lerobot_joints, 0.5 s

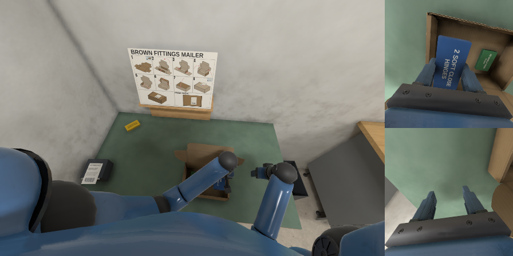R joints 19 -15 127 5 -98 -19, 375 -297 134, 26 1 -96, -1 100 0, 60. L joints -50 9 99 0 -108 51, 341 -98 110, 0 0 -100, -1 100 0, 56. Torso joints 760. Base. Head 8 55. Camera 102 10 876, 57 8 -82, 14 -99 0
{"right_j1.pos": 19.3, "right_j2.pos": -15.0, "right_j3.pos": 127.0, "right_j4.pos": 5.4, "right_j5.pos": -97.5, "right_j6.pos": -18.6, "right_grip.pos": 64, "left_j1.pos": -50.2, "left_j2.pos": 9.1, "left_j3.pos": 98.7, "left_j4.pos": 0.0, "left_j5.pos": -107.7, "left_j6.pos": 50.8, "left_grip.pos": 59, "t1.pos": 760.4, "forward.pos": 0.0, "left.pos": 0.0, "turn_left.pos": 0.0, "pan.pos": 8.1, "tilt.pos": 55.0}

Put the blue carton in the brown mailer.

{"right_j1.pos": 19.3, "right_j2.pos": -15.0, "right_j3.pos": 127.0, "right_j4.pos": 5.4, "right_j5.pos": -97.5, "right_j6.pos": -18.7, "right_grip.pos": 64, "left_j1.pos": -50.2, "left_j2.pos": 8.2, "left_j3.pos": 93.1, "left_j4.pos": 0.0, "left_j5.pos": -101.2, "left_j6.pos": 50.7, "left_grip.pos": 49, "t1.pos": 760.5, "forward.pos": 0.2, "left.pos": 0.0, "turn_left.pos": 0.0, "pan.pos": 8.0, "tilt.pos": 55.0}
